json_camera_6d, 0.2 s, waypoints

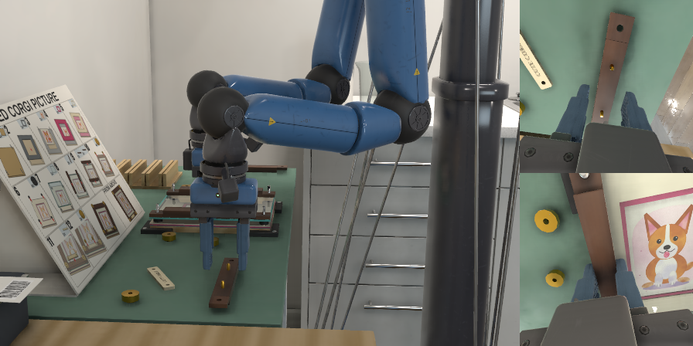R -94 69 1330, 0 97 23, 7 -23 97, 25. L -52 131 1065, 0 97 23, 100 2 -7, 42. Base. Camera 418, 0 -97 -23
{"right": {"position": [-0.094, 0.069, 1.330], "rotation": [-0.997, -0.017, 0.071, 0.073, -0.232, 0.970], "gripper": 0.025}, "left": {"position": [-0.052, 0.131, 1.065], "rotation": [0.071, -0.228, 0.971, 0.997, 0.016, -0.069], "gripper": 0.042}, "base": [0.000, 0.000, 0.000]}

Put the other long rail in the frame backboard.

{"right": {"position": [-0.095, 0.068, 1.329], "rotation": [-0.997, -0.015, 0.071, 0.072, -0.229, 0.971], "gripper": 0.036}, "left": {"position": [-0.053, 0.155, 1.070], "rotation": [0.063, -0.232, 0.971, 0.998, 0.015, -0.062], "gripper": 0.042}, "base": [0.000, 0.000, 0.000]}
